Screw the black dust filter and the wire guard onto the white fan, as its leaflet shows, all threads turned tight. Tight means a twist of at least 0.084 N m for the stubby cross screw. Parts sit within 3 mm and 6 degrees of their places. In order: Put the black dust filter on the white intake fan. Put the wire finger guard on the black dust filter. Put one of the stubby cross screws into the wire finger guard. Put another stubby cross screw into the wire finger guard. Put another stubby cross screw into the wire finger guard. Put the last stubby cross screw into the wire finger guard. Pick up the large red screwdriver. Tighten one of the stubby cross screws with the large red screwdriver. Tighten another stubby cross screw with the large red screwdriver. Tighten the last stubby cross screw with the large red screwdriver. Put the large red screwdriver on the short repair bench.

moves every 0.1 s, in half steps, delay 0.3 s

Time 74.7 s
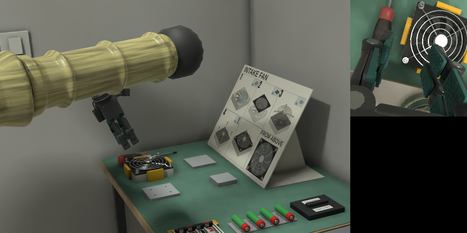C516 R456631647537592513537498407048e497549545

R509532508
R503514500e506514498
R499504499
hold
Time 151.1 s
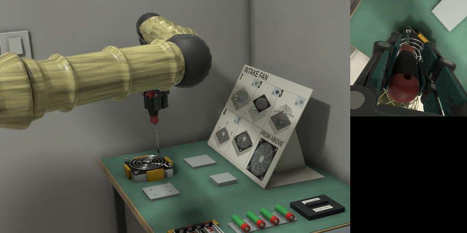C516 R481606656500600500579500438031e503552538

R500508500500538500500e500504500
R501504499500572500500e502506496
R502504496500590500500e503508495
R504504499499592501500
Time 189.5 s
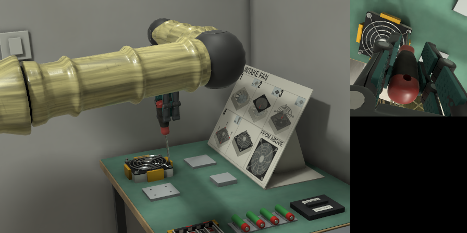C516 R490608630500600501534501406031e518548514

R499502496499604501500e500496500
R499502496499604501500e500498500
R497502497499606501500e500498500
R497502497499602501500e500496500
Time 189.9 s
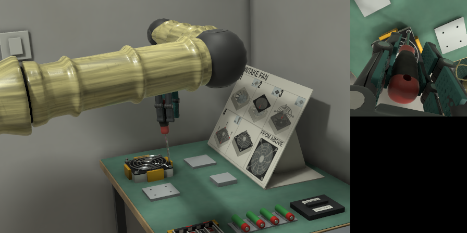C516 R490608630500600501458501409031e518547513

R496502498499604501500e500496500
R496502498499604501500e500498500
R494502500499604501500e498498504
R494502500499602501500e498500504
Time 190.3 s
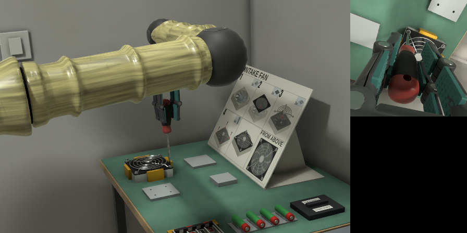C516 R490608629500600501410500457031e518547512

R496502501499570501500
R499502501499528501500
hold
hold
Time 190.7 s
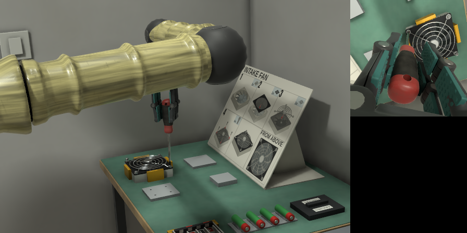C516 R488608629501600500407500537031e518546513

R500494497501488501500
R502486496501472501500e503502495
R500476500499464501500e500496497
R500474500500462500500e498490504
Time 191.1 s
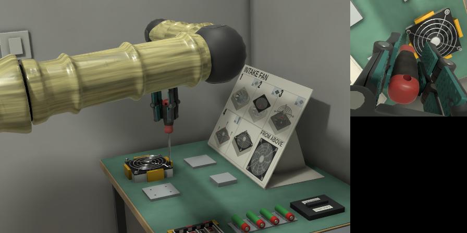C516 R488608629501600500409500541031e518545513

R492474507500446500500e497490505
R482480510500428500500e493496514
R472490517500410500500e489500523
R462496520502400499500e487500525
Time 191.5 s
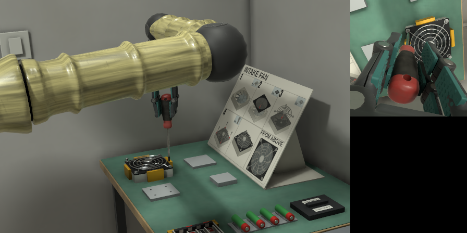C516 R489604629500600500402500519031e518544512

R457498524502394499500e484500530
R459498523502394499500e484500530
R459498526500396500500e482506531
R459500526500394500500e481506533
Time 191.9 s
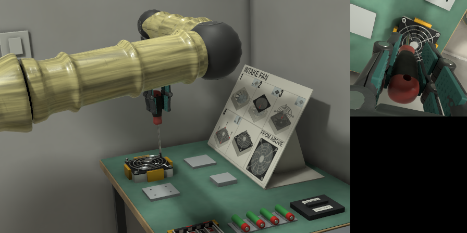C516 R482602633500600500414500448031e516544517

R457500524501394499500e481504533
R459500523501394499500e483506529
R458498521501394499500e481502530
R460500524500394500500e480502528
